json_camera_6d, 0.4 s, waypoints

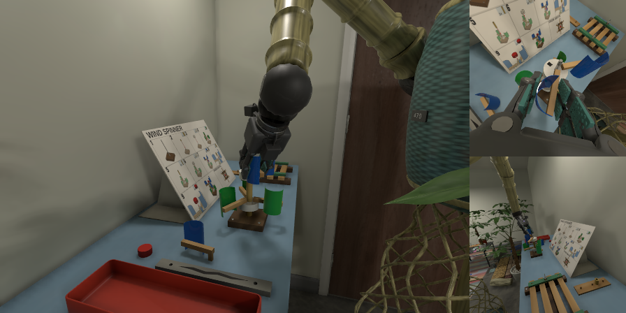R 46 25 572, -17 60 78, 97 -3 24, 34. Base. Camera 344, 0 -97 -23
{"arm": {"position": [0.046, 0.025, 0.572], "rotation": [-0.168, -0.800, 0.576, 0.970, -0.031, 0.241], "gripper": 0.034}, "base": [0.000, 0.000, 0.000]}

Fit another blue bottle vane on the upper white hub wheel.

{"arm": {"position": [0.046, 0.036, 0.575], "rotation": [-0.168, -0.800, 0.576, 0.970, -0.031, 0.241], "gripper": 0.031}, "base": [0.000, 0.000, 0.000]}
